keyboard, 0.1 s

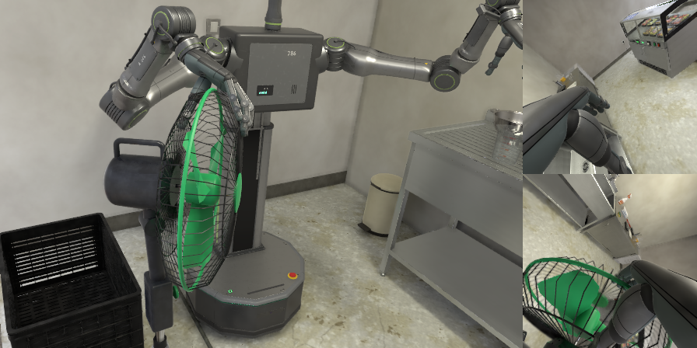R -79 322 886, -4 85 -52, 100 2 -4, 114, tips 18 -14 147, 21 125 148, 1 124 149, -16 123 145, -33 114 127. L 776 234 1291, 0 100 0, -42 0 91, 114, tips 18 13 147, 25 -124 148, 5 -124 149, -15 -125 145, -33 -123 122. Camera 1567, 4 44 90, 100 -8 0

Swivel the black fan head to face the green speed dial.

R> x9
